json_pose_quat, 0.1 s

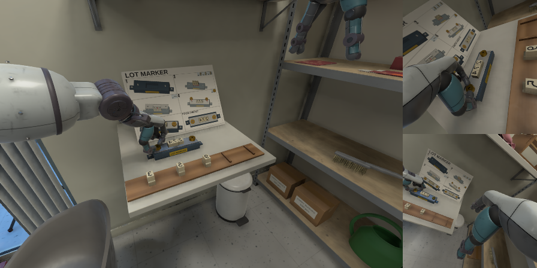R 593 -407 371, 0 0 -100, 100 0 0, 119, tips 21 -14 152, 30 130 154, 6 130 155. L 817 -22 31, 0 0 -100, -78 63 0, 9, tips 25 -37 133, 27 -76 136, 9 -56 78. Camera 265 -27 400, 82 -26 -51, -30 -96 0
{"right": {"position": [0.593, -0.407, 0.371], "rotation": [0.000, 0.708, 0.707, 0.000], "gripper": 0.119, "thumb": [0.021, -0.014, 0.152], "index": [0.030, 0.130, 0.154], "middle": [0.006, 0.130, 0.155]}, "left": {"position": [0.817, -0.022, 0.031], "rotation": [0.001, -0.430, 0.903, -0.001], "gripper": 0.009, "thumb": [0.025, -0.037, 0.133], "index": [0.027, -0.076, 0.136], "middle": [0.009, -0.056, 0.078]}}

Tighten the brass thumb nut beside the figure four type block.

{"left": {"position": [0.818, -0.022, 0.031], "rotation": [0.001, -0.430, 0.903, 0.000], "gripper": 0.011, "thumb": [0.026, -0.035, 0.133], "index": [0.027, -0.078, 0.136], "middle": [0.009, -0.055, 0.078]}}
